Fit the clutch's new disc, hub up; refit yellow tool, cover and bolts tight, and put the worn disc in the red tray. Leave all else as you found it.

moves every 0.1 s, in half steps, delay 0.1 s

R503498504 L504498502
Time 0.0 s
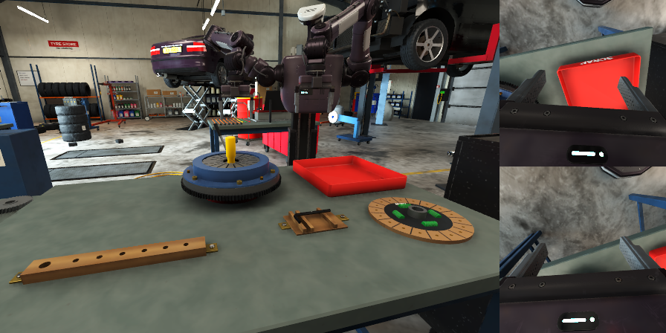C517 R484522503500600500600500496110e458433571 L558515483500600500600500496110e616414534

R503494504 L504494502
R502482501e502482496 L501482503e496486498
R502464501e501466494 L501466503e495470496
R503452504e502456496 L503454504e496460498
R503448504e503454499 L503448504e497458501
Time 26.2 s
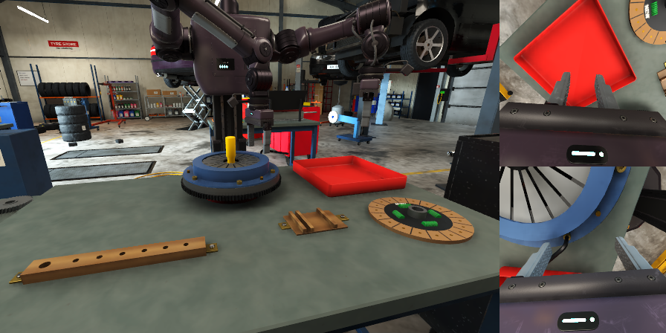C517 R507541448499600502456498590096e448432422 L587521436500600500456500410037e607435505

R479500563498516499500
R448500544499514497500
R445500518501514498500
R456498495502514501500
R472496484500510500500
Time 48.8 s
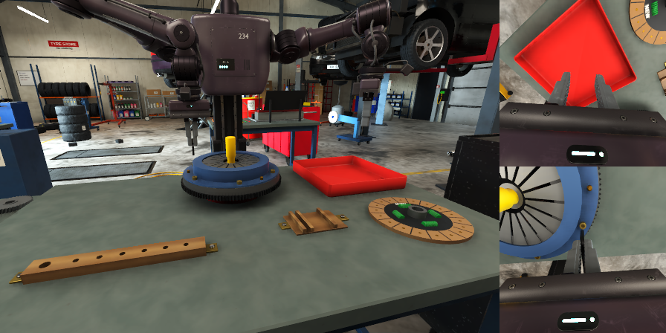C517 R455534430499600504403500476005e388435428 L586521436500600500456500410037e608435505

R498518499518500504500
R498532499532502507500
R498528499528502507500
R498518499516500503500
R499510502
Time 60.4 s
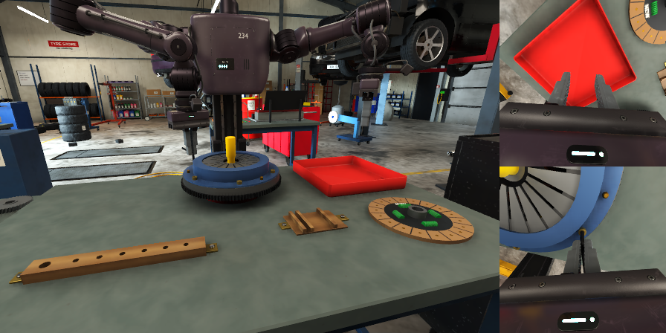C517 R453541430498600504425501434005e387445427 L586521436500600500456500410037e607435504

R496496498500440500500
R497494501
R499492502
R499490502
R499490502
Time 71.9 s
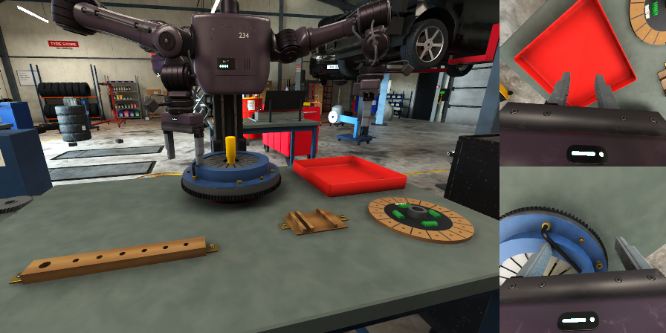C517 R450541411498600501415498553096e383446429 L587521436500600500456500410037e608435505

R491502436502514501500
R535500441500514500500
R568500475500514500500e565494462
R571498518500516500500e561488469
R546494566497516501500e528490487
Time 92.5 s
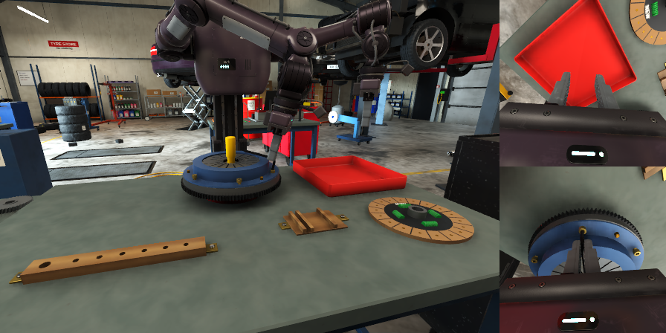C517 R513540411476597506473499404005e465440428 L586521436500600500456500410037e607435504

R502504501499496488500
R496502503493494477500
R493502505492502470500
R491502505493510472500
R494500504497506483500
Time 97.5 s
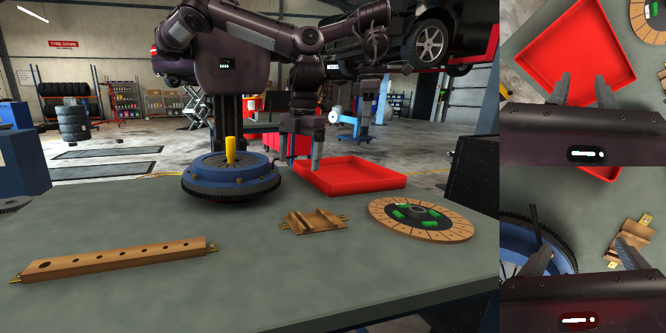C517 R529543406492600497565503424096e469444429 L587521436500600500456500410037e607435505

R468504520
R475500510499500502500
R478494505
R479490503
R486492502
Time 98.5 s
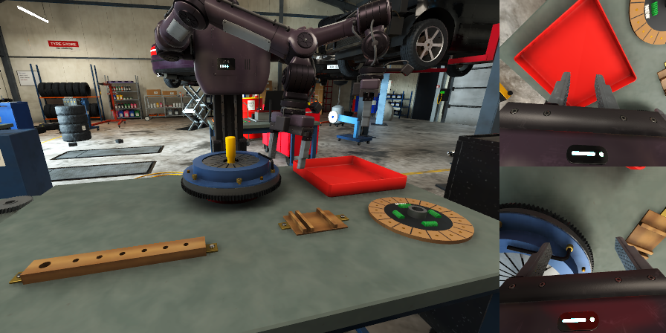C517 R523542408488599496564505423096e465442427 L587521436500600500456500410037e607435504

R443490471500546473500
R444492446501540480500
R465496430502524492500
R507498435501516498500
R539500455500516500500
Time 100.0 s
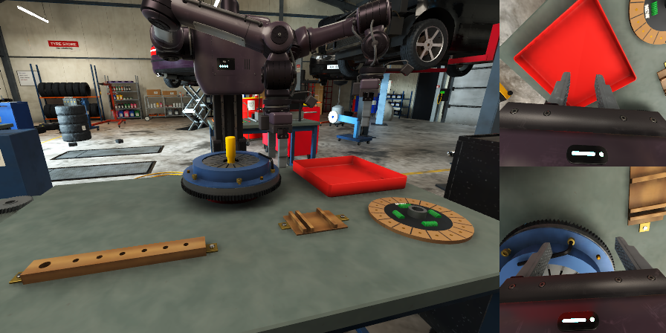C517 R515541405501600498515498401096e447444419 L587521436500600500456500410037e607435504

R451502450500522500500
R473502432502516501500
R516500439502516501500
R553500463500516500500
R564498510497514501500
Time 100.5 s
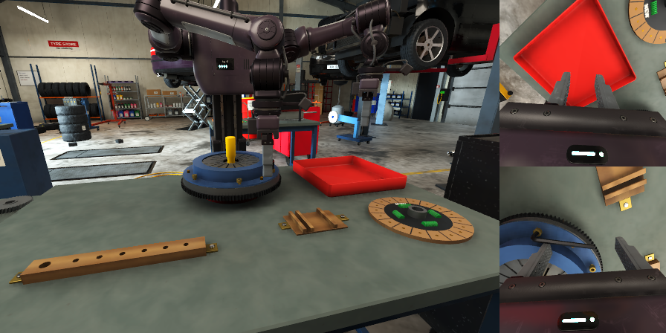C517 R511541391500600499495499400096e444446418 L586521436500600500456500410037e607435504

R546498553497514501500
R503498572498514499500e490492497
R459498567499516497500e453480487
R425496526501516498500
R415496484502514501500
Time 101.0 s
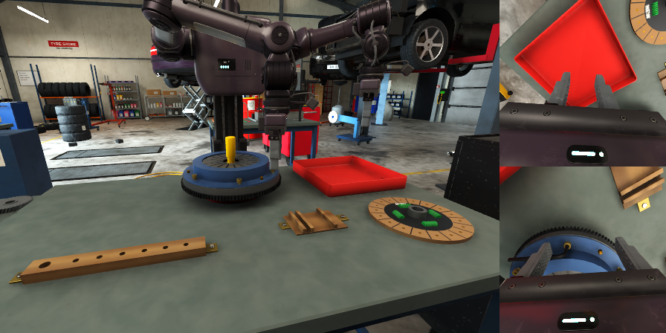C517 R514541404500600497481497402096e447445419 L587521436500600500456500410037e607435505

R444498451502514501500
R485500439500516500500
R531500453500516500500
R562498481500514500500
R559498524500514500500
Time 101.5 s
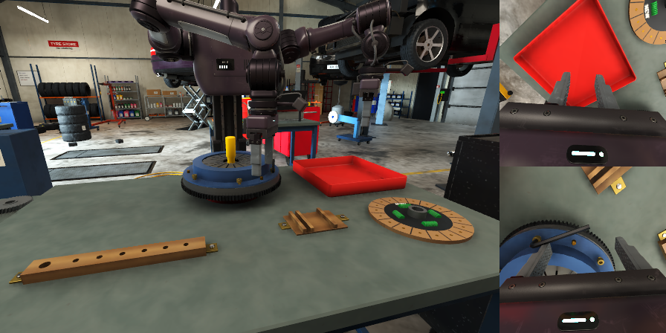C517 R509541392499600498467498406096e442445417 L586521436500600500456500410037e607435505

R534498558498516499500
R489498570498516499500e484484497
R448496566500516500500e454480489
R431494533500514500500e442488488
R437496503501514498460
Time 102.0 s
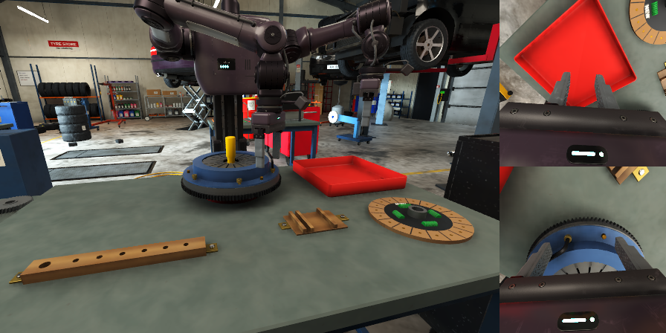C517 R509541406499600498453498412096e443444418 L586521436500600500456500410037e607435505

R478498505503508499460
R523500522503502499460
R544500534
R542498533503500499500
R521498521503500499460
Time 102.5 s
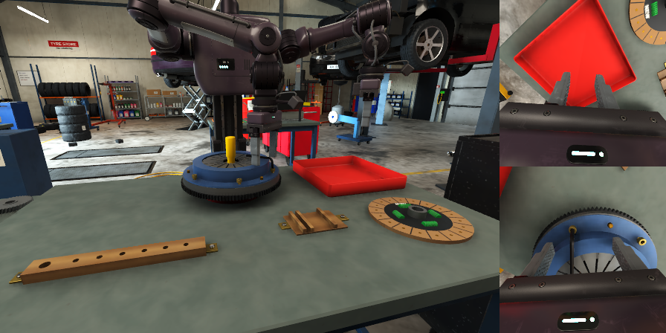C517 R510541410500600500449499414081e440444417 L587521436500600500456500410037e607435505

R501500507500500500460
R495500502498500499460
R496500500500500500460
R497498501500500500460
R499498502500500500468
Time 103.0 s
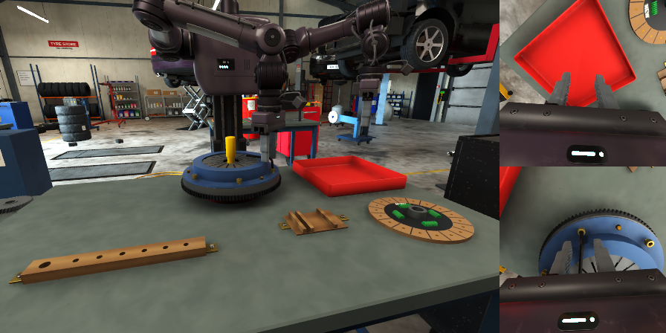C517 R512541412499600500448500414025e443445418 L586521436500600500456500410037e607435504

hold
hold
hold
R496498498501456503500
R496498494500410504500
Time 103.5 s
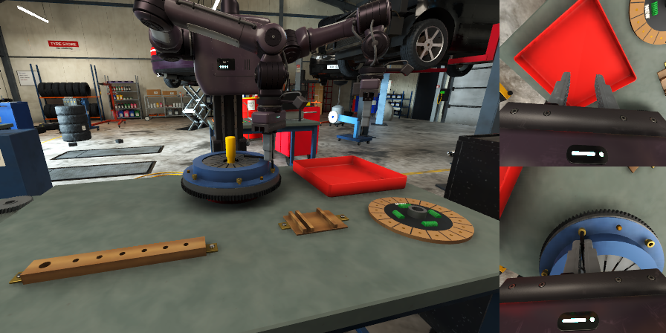C517 R512541412499600500453500412005e443445418 L586521436500600500456500410037e607435504

R497498492500396504500
R499498493500396504500
R501498494499396502500
R501498494500404500500
R499496497500440500500e511476510
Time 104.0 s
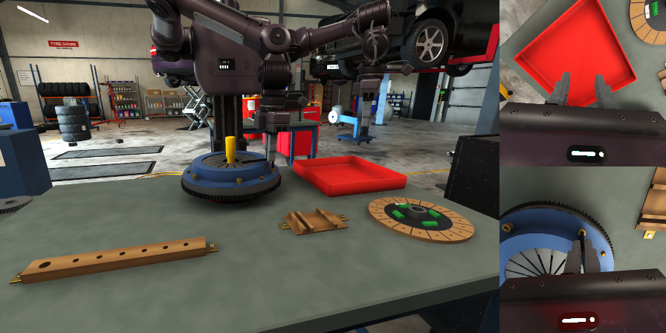C517 R512541409496600498547500412005e448438420 L587521436500600500456500410037e607435505

R497492501
R497490501
R496492503500500500500
R496490503
R497486501
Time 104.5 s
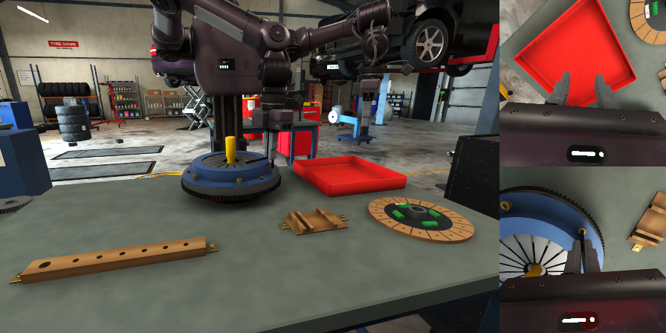C517 R512539409496600497562500422005e449433422 L587521436500600500456500410037e607435504

R495470497498504499500
R487456489498512499500
R466466459499540497500
R444484427499570497500
R431502412498584495500
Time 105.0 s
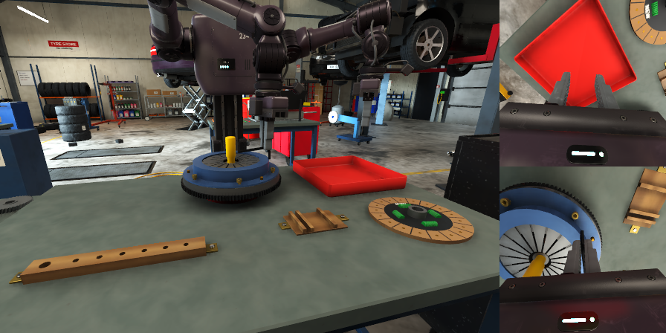C517 R508531402497600497543498410005e444430421 L587521436500600500456500410037e607435504

R430510409498586495500
R432514410497586496500
R433512413497586496500
R433512413497586496500
R433512413497586496500
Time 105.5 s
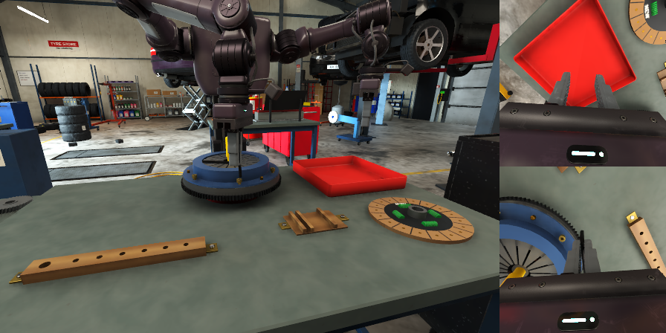C517 R489535376499600497461497408005e431438417 L586521436500600500456500410037e608435505

R431514412497586496500
R433516413498584495500
R437526419500578496500
R445538429499568497500
R465546457498544499500
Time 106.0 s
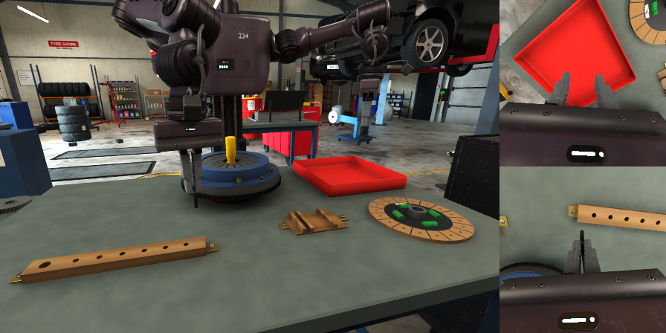C517 R471541352500600498407500464005e432449416 L586521436500600500456500410037e608435505

R488544488e539536507
R498526504e520516505
R497506505498500499500e510508503
Re510510503
hold
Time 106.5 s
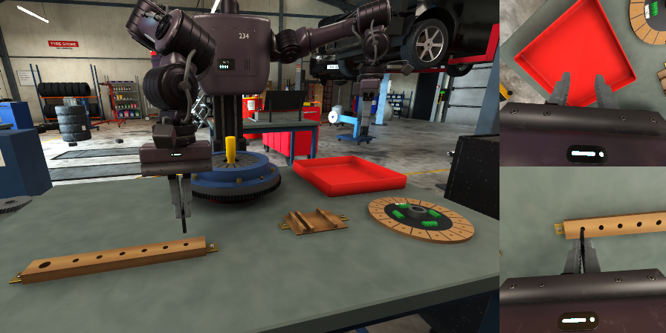C517 R469549348501600497403500477005e439457416 L587521436500600500456500410037e608435505

hold
hold
hold
R496498509
R495496511
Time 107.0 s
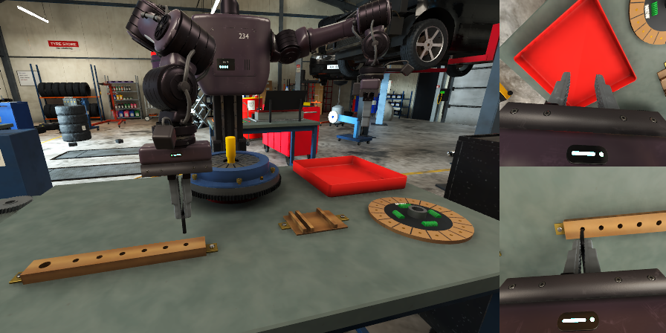C517 R469549348501600497403500476005e439457416 L587521436500600500456500410037e608435505

hold
hold
hold
R497500505
R497506505
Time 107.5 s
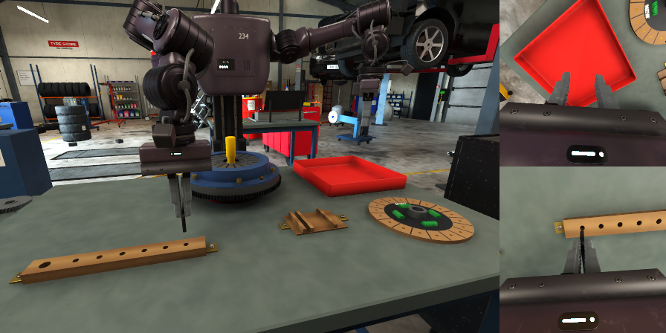C517 R469549348501600497403500476005e438456416 L586521436500600500456500410037e608435505

R496522509498500499500
R496532509
R495530506
R497520505
R496512505
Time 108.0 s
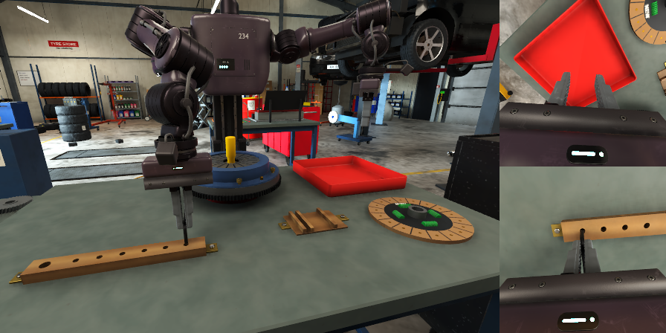C517 R469555349501600496403500476005e438460416 L586521436500600500456500410037e608435505

R497512505
R497512505496500498500
R497514505494500499500
R493512505494500499500
R497508507493500497500
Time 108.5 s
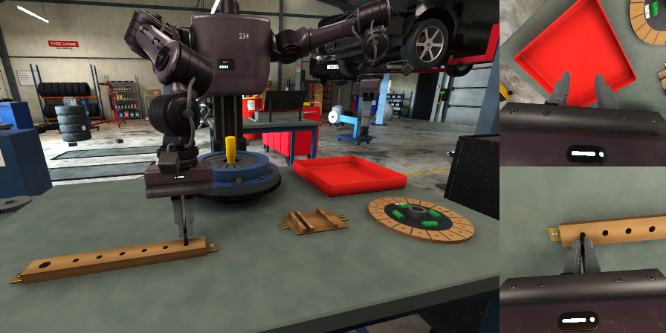C517 R469560349501600493403499476005e435462416 L586521436500600500456500410037e608435505

hold
hold
hold
R497498505500500500518
hold
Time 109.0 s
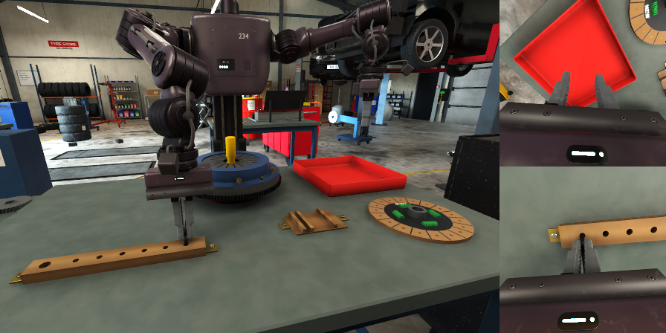C517 R469560349502599490403500476005e432461416 L587521436500600500456500410037e608435505

hold
hold
hold
hold
R496492503
R496474503
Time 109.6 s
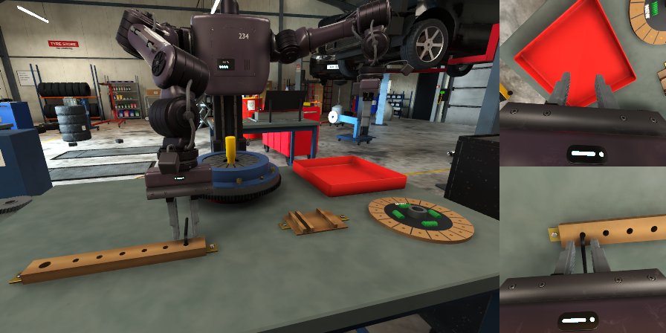C517 R469560349502600490403500476023e432461416 L586521436500600500456500410037e608435505

R502458510500496500500
R518458533498488499500
R534462554495480496500
R550458572494472495500
R561450585494468495500
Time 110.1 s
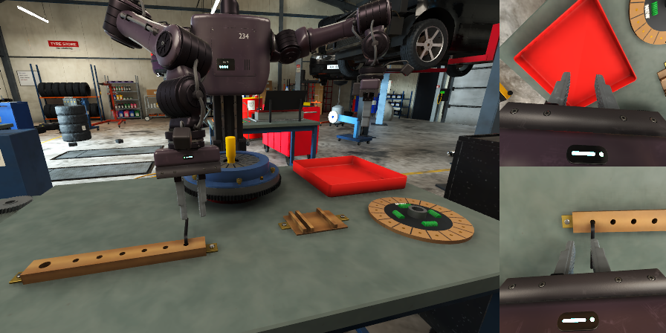C517 R473551355505599489405501468023e424454415 L587521436500600500456500410037e608435505

R566448589491466496500
R568452590491464496500
R568456590493464497500
R567466592495464497500
R569482597498462499500
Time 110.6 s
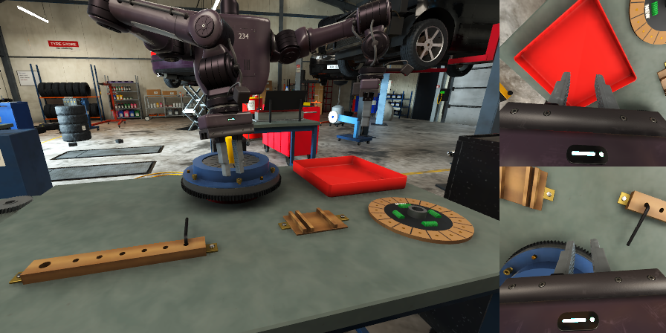C517 R494537381514598483423500436023e418444416 L587521436500600500456500410037e608435505

R570492600500460500500
R572496601501460498500e554492499
R565498591501464498500
R546500566500474500500
R525508541500486500500
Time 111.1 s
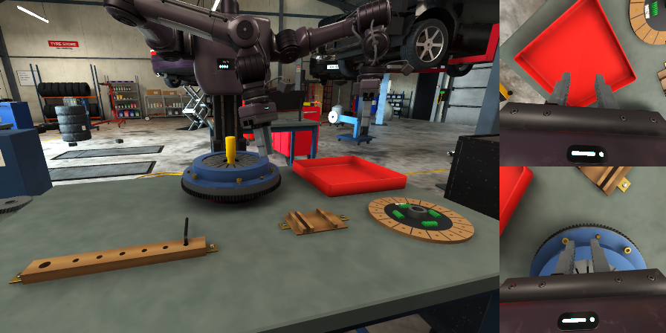C517 R513535407519597489450500413023e430442416 L587521436500600500456500410037e608435505

R508528520501494498500
R497540505
R497524501
R497506501
hold
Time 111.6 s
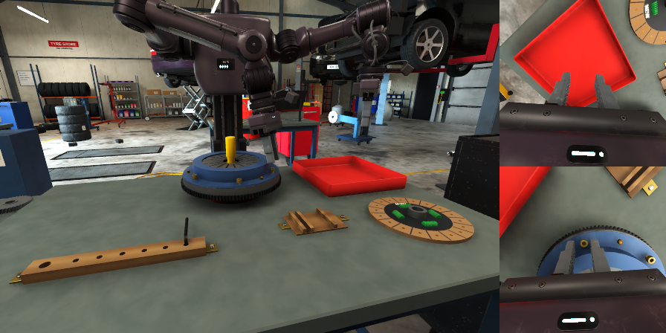C517 R515542410520597490454500411023e432446416 L586521436500600500456500410037e607435504

hold
hold
hold
R497498496
R498498495
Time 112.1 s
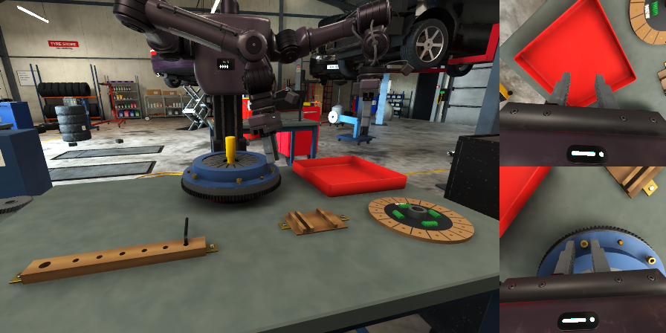C517 R515542410520597490454500411023e432446416 L586521436500600500456500410037e607435505

hold
hold
R498516504
R497532505
R498530504
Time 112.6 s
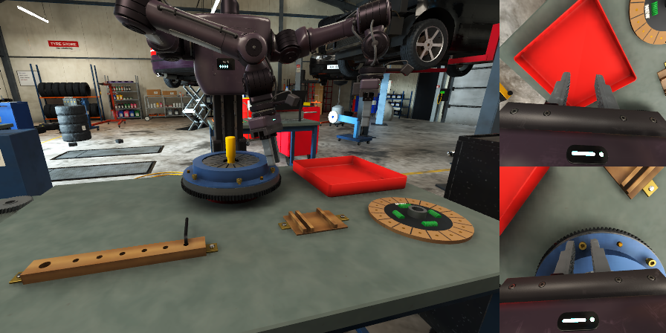C517 R515544410520597490454500411023e433447416 L586521436500600500456500410037e607435505

R497518501
hold
hold
R496498503500500500477
hold
R499500502
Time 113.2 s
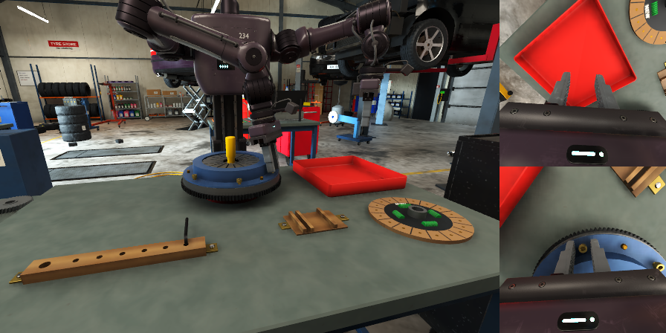C517 R515548410520597490454500411023e433450416 L586521436500600500456500410037e607435505

hold
hold
hold
hold
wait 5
R497498505500458500500
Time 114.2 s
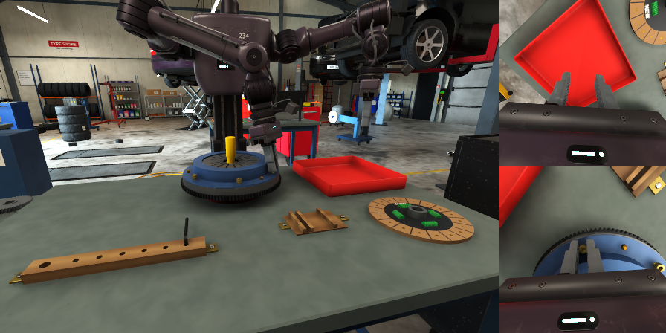C517 R515548410520597490454500411012e434450416 L586521436500600500456500410037e607435505

R498498508500422500500
R499496506500444500500
R497490505500480500500
R498480504
R498466504
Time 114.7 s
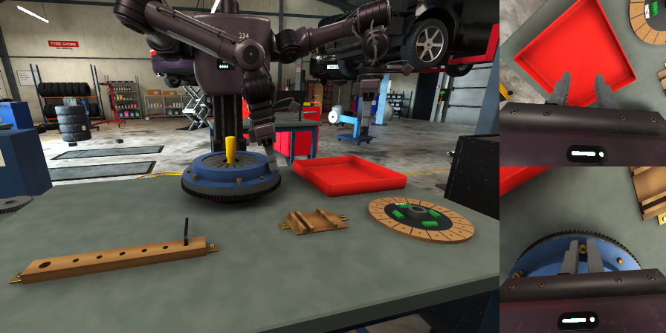C517 R515547411522598498491500400012e433447416 L586521436500600500456500410037e608435505

R497450501
R498442495500502500500
R507460472500508500500
R514490442500516500500
R527520411501526498500
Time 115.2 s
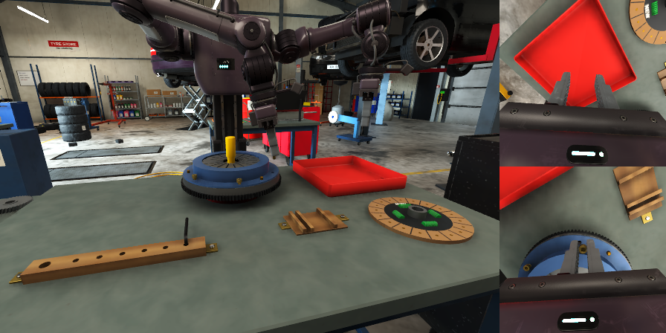C517 R517536406522598497487500401012e432441416 L586521436500600500456500410037e607435505

R534546392500534500500
R533560389500534500500
R529564398498530499500e587552522
R519560427496522498500e576546523
R509552462496512498500
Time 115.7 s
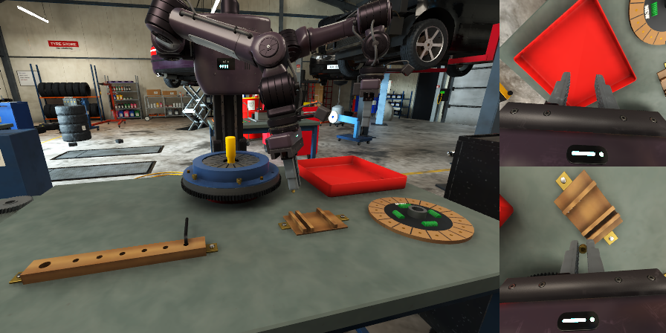C517 R526550378520598492459501409012e449452419 L587521436500600500456500410037e608435505

R500532487
R496510498
hold
hold
R498508504
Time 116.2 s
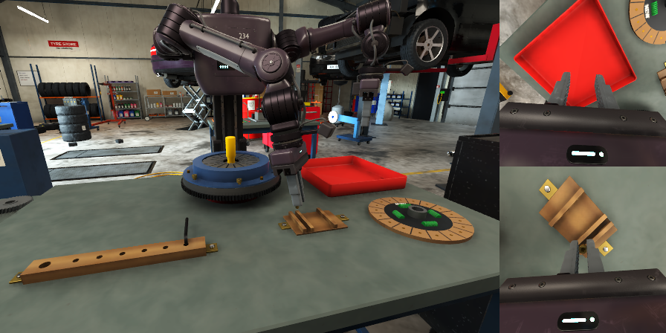C517 R527556375520597490456500410012e455458421 L586521436500600500456500410037e607435505

R498518504
R496518503
R496514500
R496512503
R496510503
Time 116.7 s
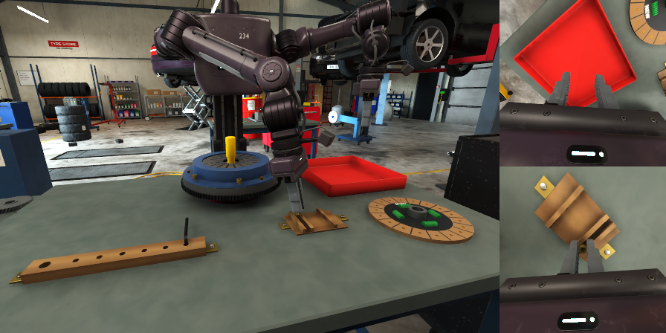C517 R527561374520597490456500410012e456460422 L587521436500600500456500410037e607435505

R496508503
R496506503
hold
hold
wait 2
R496500503500502500511
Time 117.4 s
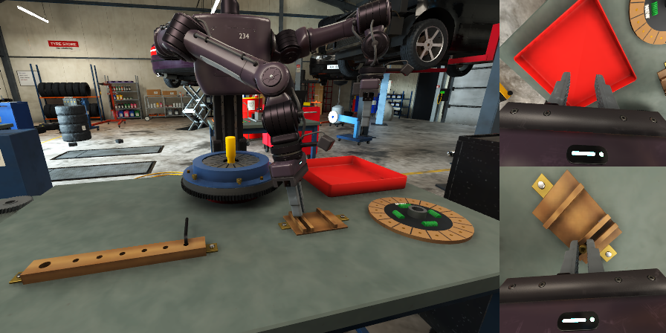C517 R527563375520597490456500410012e457462423 L586521436500600500456500410037e607435505

hold
hold
hold
hold
hold
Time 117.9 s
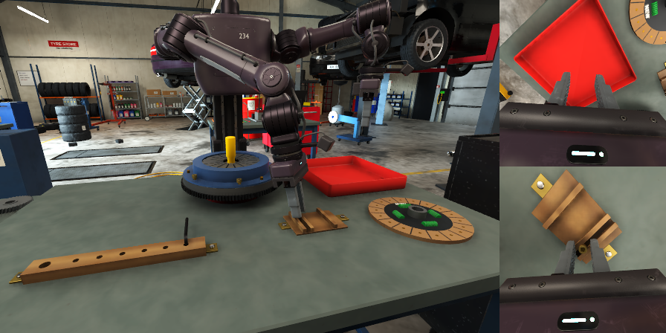C517 R527563375520597490456500410023e457462423 L586521436500600500456500410037e607435505

R496486503
R496466503
R492454516500512500500
R485450540502534501500
R478442565503558504500
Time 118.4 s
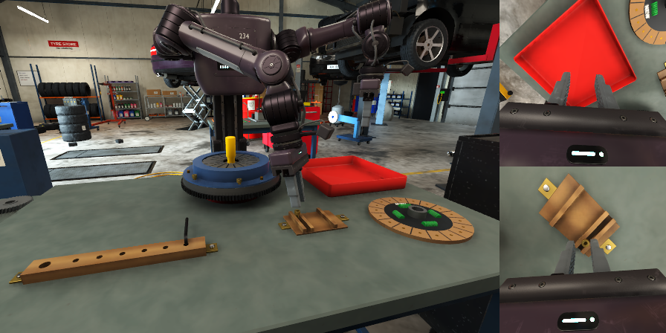C517 R526556377519598489449500414023e454458421 L587521436500600500456500410037e608435505

R473430585501578503500
R470426596499588502500
R469432598500592500500
R470450599503592499500e508488502 Le499500493
R470474599504590500500e527472508
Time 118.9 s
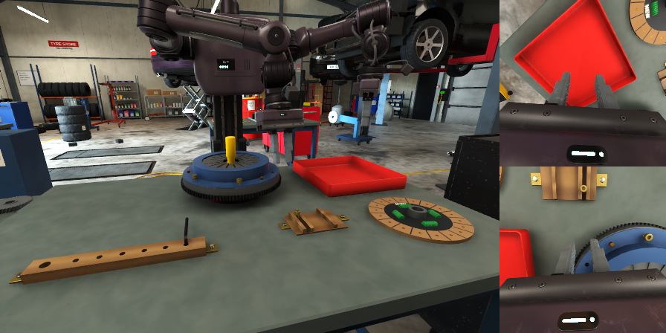C517 R519538401506598479403501475023e444451417 L586521436500600500456500410037e608435505

R470490599506588501500e540456515
R470498601505590503500e543442521
R469500603503590504500e551442527
R466500603498592504500e556440536
R469500594496584505500e550450535
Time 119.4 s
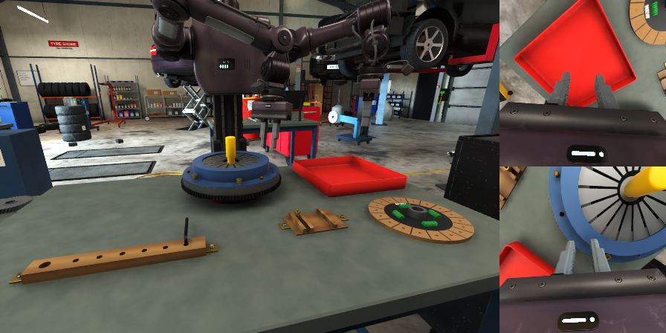C517 R510535431488598484423500563023e456435424 L587521436500600500456500410037e608435504

R477500567497560505500e537468529
R485510540499536502500e524486518
R492532516500516500500
R496538505
R499522502
